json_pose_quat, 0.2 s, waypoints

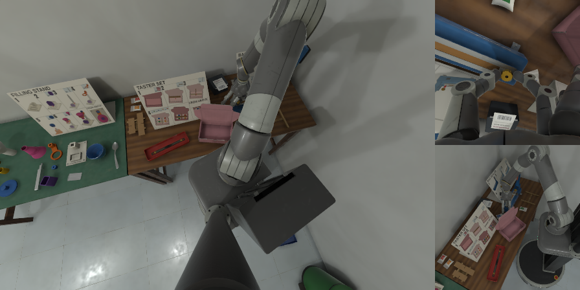R 461 -318 103, 0 0 -100, -10 100 0, 24, tips 0 -25 176, 30 125 157, 0 22 178, -30 123 158. Camera -12 127 914, 31 -18 -93, -51 -86 0
{"arm": {"position": [0.461, -0.318, 0.103], "rotation": [0.000, 0.050, -0.999, 0.000], "gripper": 0.024, "thumb": [0.000, -0.025, 0.176], "index": [0.030, 0.125, 0.157], "middle": [0.000, 0.022, 0.178], "ring": [-0.030, 0.123, 0.158]}}

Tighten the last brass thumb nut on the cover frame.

{"arm": {"rotation": [-0.001, 0.005, -1.000, -0.002], "gripper": 0.006, "thumb": [0.000, -0.016, 0.173], "index": [0.030, 0.118, 0.162], "middle": [0.000, 0.010, 0.174], "ring": [-0.030, 0.117, 0.163]}}
